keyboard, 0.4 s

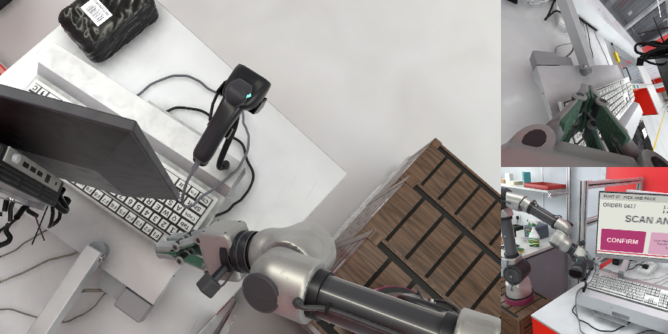R -129 814 56, -82 56 10, -22 -47 85, 0. Camera 898, 0 97 23, 100 0 0

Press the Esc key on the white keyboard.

> a8 f20 s2
